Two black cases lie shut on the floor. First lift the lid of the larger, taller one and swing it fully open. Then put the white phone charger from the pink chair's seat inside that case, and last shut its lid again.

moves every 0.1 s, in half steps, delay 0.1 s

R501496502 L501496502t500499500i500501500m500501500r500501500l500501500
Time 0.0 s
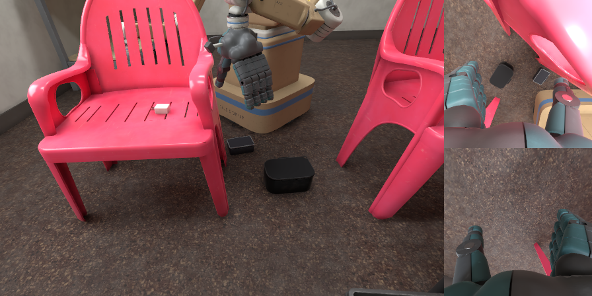C536 R394614548500600501565501424156t500404681i543593684m514593684r486593684l457593684e448553610 L515575434500600500435500576156t500597680i543407683m514407683r486407683l457407683e586533470

L521512503498506501500t500497500
L554540505495512503500t500493503i500503501m500503501r500503501l500503501
L572564507492518502500t500498500i500503500m500503500r500503500l500503500
L571574508494520501500t500495502i500502501m500502501r500502501l500502501
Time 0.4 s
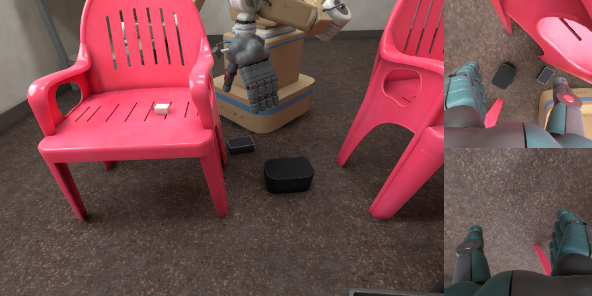C536 R394614548500600501565501424156t500404681i543593684m514593684r486593684l457593684e448553610 L525583434499600496441502581156t500593682i543409684m514409684r486409684l457409684e598533473

L563578510495520498500t500488504i500505502m500505502r500505502l500505502
L559580507495520498500t500499500i500501500m500501500r500501500l500501500
L555582509495520498500t500494502i500503501m500503501r500503501l500503501
L555584509494520496500t500490503i500504501m500504501r500504501l500504501
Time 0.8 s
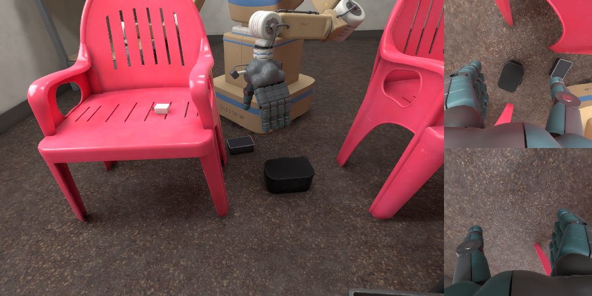C536 R394614548500600501565501424156t500404681i543593684m514593684r486593684l457593684e448553610 L537602436499600493455506589150t500587683i543412685m514412685r486412685l457412685e610536482

L553584508492520497500t500505497i500499499m500499499r500499499l500499499
L551584509492520497500t500503499i500498499m500498499r500498499l500498499
L554584509494520496500t500498500i500500499m500500499r500500499l500500499
L554584509494518496500t500506497i500498499m500498499r500498499l500498499
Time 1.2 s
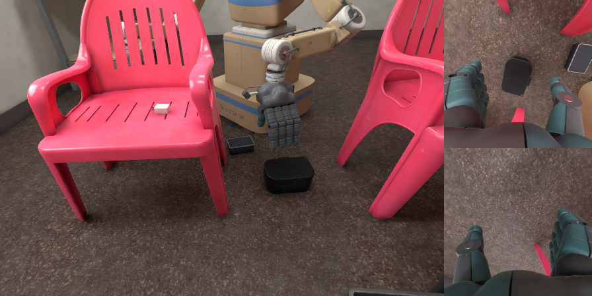C536 R394614548500600501565501424156t500404681i543593684m514593684r486593684l457593684e448553610 L549621437501599488470511595149t500587683i543412684m514412684r486412684l457412684e616543492

L552582510492518497500
L552582510492520497500i500498499m500498499r500498499l500498499
L551578509494518496500
L548570508494516496500
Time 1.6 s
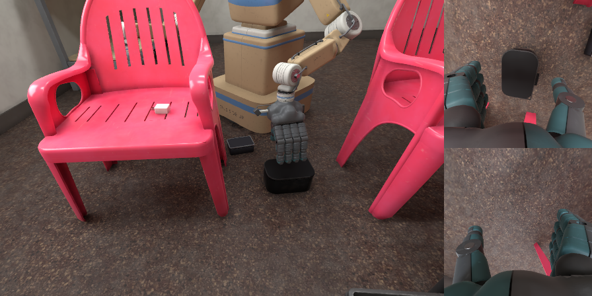C536 R394614548500600501565501424156t500404681i543593684m514593684r486593684l457593684e448553610 L561640439501599484485516598155t500591681i543411684m514411684r486411684l457411684e618548502

L535552508495512498500
L521530506495508498500
L509510500
hold
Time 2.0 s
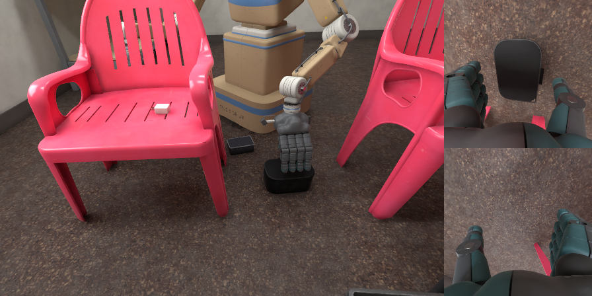C536 R394614548500600501565501424156t500404681i543593684m514593684r486593684l457593684e448553610 L566649440502598481492519598156t500592680i543411683m514411683r486411683l457411683e619550507

hold
hold
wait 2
L498492501
hold
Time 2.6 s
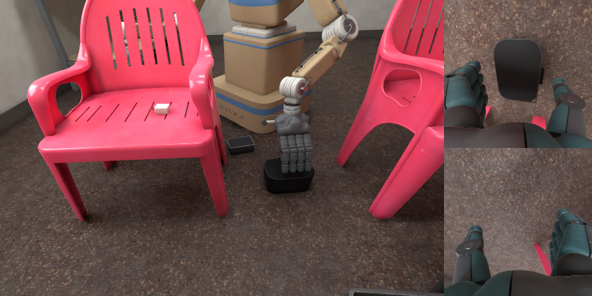C536 R394614548500600501565501424156t500404681i543593684m514593684r486593684l457593684e448553610 L566648440502598481492519598156t500592680i543411683m514411683r486411683l457411683e619550506

hold
L503496501
hold
hold
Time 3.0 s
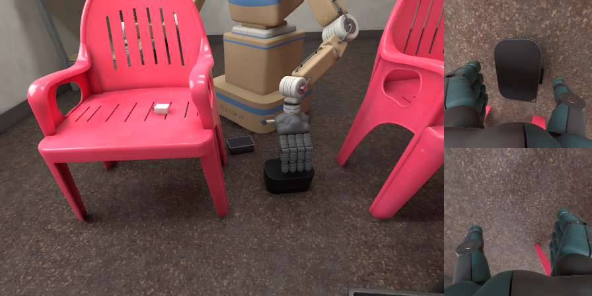C536 R394614548500600501565501424156t500404681i543593684m514593684r486593684l457593684e448553610 L566648440502598481492519598156t500592680i543411683m514411683r486411683l457411683e619550506

R500484500e499484494 L497484499e492494497
R497466499498500501500e499464494 L496466497e491480500
R497452499e501448493 L496454497e490470503
R501456502e503444492 L501456502500500500500e489468505
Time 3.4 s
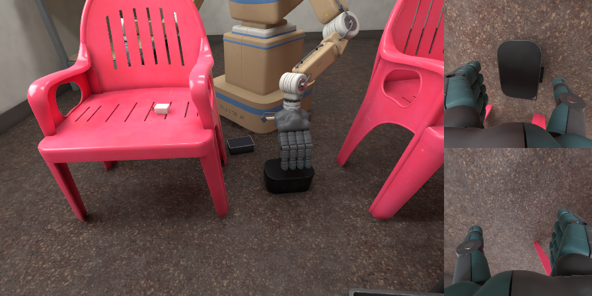C536 R394607548499600500565500424156t500404681i543593684m514593684r486593684l457593684e448547610 L565642439501598480492520598156t500592680i543411683m514411683r486411683l457411683e619546507

R504470503e505452491 L504466503e489474505
Re503472492 L504482505e490486503
R503500505502500499500 L504496505
R502500504
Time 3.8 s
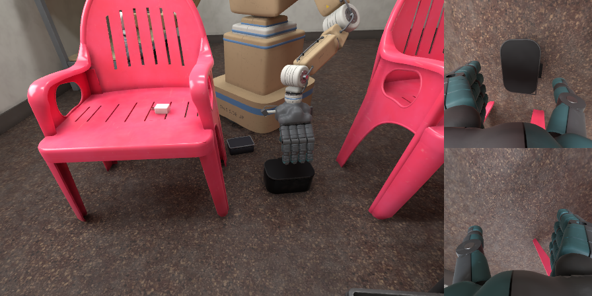C536 R394605548500600501565501424156t500404681i543593684m514593684r486593684l457593684e449541609 L566639440502598481492519598156t500592680i543411683m514411683r486411683l457411683e618542508

L498494501500500500500
hold
L500496500t500499500i500501500m500501500r500501500l500501500
L501516497498500501500
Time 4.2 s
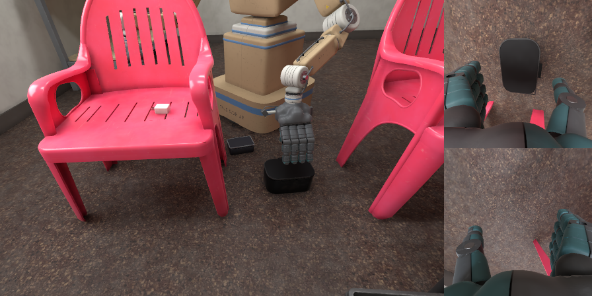C536 R394604548500600501565501424156t500404681i543593684m514593684r486593684l457593684e449541609 L566639440502598481492519598155t500592680i543411683m514411683r486411683l457411683e618542508

L500546496496500500500
L501564497495500498500
L503566496493500499500
L502558495
